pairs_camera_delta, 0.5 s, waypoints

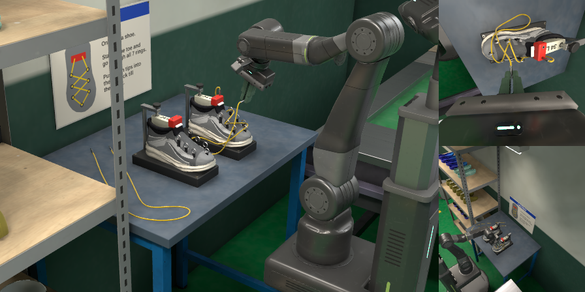R 78 -142 1885, -21 70 68, -72 -58 37, 5. Base. Camera 859, 3 -90 -44

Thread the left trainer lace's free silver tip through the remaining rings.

position x=+29 y=-150 z=+15 rotation rx=-9.7 ry=+12.1 rz=+15.2 grip=+2 | base forward=+0 left=+0 turn_left=+0.0
